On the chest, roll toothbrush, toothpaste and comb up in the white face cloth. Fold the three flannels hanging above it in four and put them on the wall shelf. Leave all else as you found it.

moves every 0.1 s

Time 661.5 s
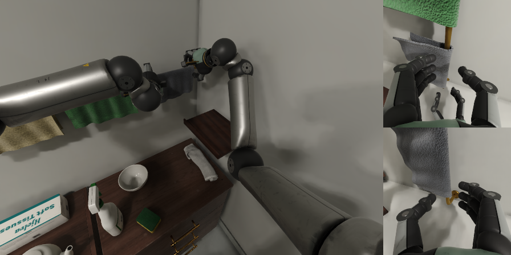C542 R505566422462550578473413542046t500468645i523531647m500531647r477531647e543596316 L466568396484525595485404523044t500532645i523470646m500470647r477470647e405543302 E492542

R496503507496500498500 L502504508504497504500
R496503508496500497500 L502504508504496504500
R497503507496500497500 L503504508504496503500
R497502506497500498500 L503503507503497503500
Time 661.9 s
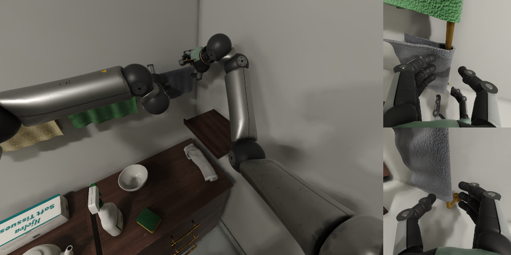C542 R503568426464556575470417548046t500468645i523531647m500531647r477531647e544590318 L466571401477519596489402517044t500532645i523470646m500470647r477470647e410544304 E492542

R497501504498500498500 L502502505503498502500
R499500502498500499500 L501500503502498501500
R500500500 L501500500501499501500
hold
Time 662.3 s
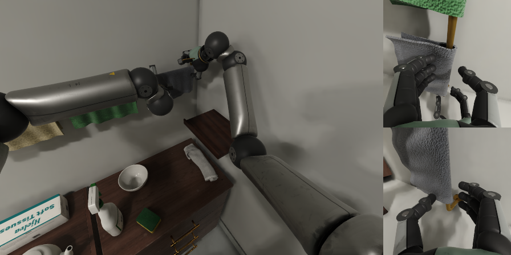C542 R503568427465558573469419550046t500468645i523531647m500531647r477531647e544587320 L467571403475516595491401514044t500532645i523470646m500470647r477470647e412544306 E492542

hold
hold
hold
hold
